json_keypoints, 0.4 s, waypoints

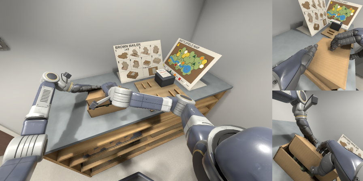R 544 -5 965, 38 9 -92, 90 21 39, 56, tips 15 11 125, 21 82 125, 4 81 125, -12 76 122, -28 78 109. L 587 77 921, -56 -41 -72, -73 66 19, 30, tips 56 -104 74, 26 -144 96, 4 -154 102, -17 -145 98, -40 -122 85. Base. Head -19 43. Camera 112 -28 1379, 69 -25 -68, -33 -94 0
{"right": {"points": [498.6, -16.4, 1075.5, 510.2, -13.4, 950.2, 578.2, 2.5, 979.8], "thumb": [15.3, 10.5, 124.6], "index": [21.0, 81.5, 125.1], "middle": [4.1, 81.2, 125.3], "ring": [-12.5, 76.4, 121.8], "little": [-27.7, 78.4, 109.4]}, "left": {"points": [654.0, 125.4, 1008.0, 568.8, 93.2, 925.9, 605.4, 60.3, 916.2], "thumb": [55.6, -103.7, 74.5], "index": [26.3, -144.3, 96.1], "middle": [4.0, -153.5, 101.7], "ring": [-17.5, -144.6, 97.5], "little": [-39.8, -122.5, 85.4]}, "base": [0.0, 0.0, 0.000], "head": [-0.340, 0.746]}

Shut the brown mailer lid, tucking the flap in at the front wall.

{"right": {"points": [516.7, -10.2, 1069.7, 507.3, -12.3, 945.9, 568.0, 1.8, 957.3], "thumb": [14.9, 11.9, 124.6], "index": [21.0, 79.7, 125.1], "middle": [4.2, 80.1, 125.3], "ring": [-12.5, 76.2, 121.7], "little": [-27.7, 78.9, 109.4]}, "left": {"points": [653.8, 124.7, 1007.5, 569.0, 92.5, 925.2, 604.3, 60.3, 915.9], "thumb": [55.4, -103.8, 74.5], "index": [27.5, -141.9, 98.4], "middle": [4.1, -153.7, 101.5], "ring": [-17.7, -144.3, 97.8], "little": [-39.7, -122.6, 85.2]}, "base": [-0.1, 0.2, 0.000], "head": [-0.338, 0.746]}
